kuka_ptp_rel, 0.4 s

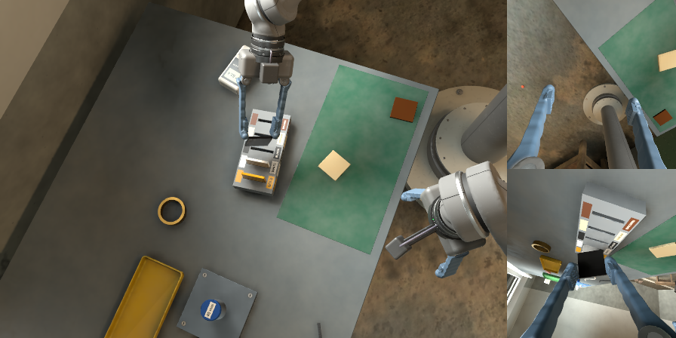R joints 53 22 -54 67 90 -61 138, 717 -48 99, 38 60 -70, -92 22 -32, 48. L joints 60 49 -62 106 116 -124 95, 504 260 155, 0 0 -100, 0 -100 0, 124. Camera 724 305 962, 4 -31 -95, -94 31 -14

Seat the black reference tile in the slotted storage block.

R: PTP_REL {A1 -0.56, A2 -0.59, A3 -0.01, A4 -1.40, A5 -0.22, A6 0.12, A7 15.90}
R: GRIP(41.7)
